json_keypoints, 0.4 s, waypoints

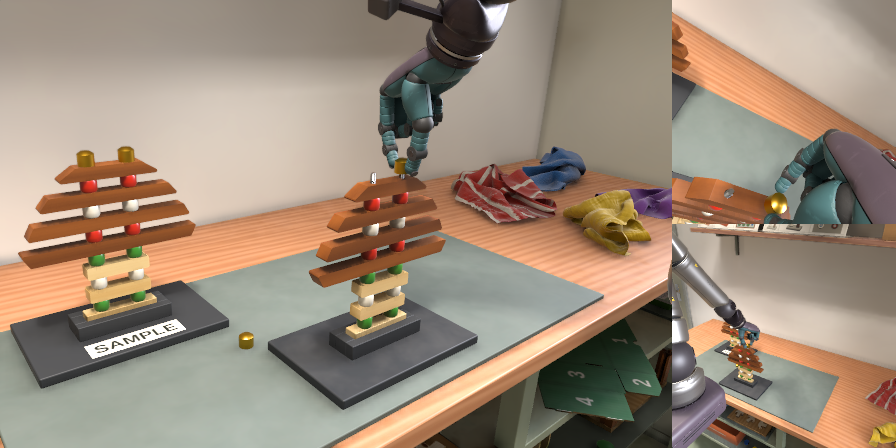R 469 60 248, 0 0 -100, 97 -26 0, 11, tips 14 28 124, 17 63 125, 7 45 66, -10 42 58, -22 41 53. Base. Camera 29 537 394, 71 -62 -33, -64 -77 4
{"arm": {"points": [469.2, 59.6, 368.3, 454.0, 63.6, 248.3, 484.1, 55.4, 248.2], "thumb": [14.3, 27.6, 124.0], "index": [17.0, 63.2, 125.0], "middle": [6.7, 44.6, 65.7], "ring": [-10.0, 42.4, 58.1], "little": [-22.3, 41.0, 52.9]}, "base": [0.0, 0.0, 0.000]}

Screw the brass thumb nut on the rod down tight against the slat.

{"arm": {"points": [469.3, 59.5, 368.2, 459.4, 62.1, 248.3, 478.9, 56.8, 248.2], "thumb": [2.1, 36.2, 124.2], "index": [29.0, 55.4, 125.2], "middle": [6.7, 44.5, 68.7], "ring": [-10.0, 42.2, 60.3], "little": [-21.3, 41.0, 54.9]}, "base": [0.0, 0.1, 0.000]}
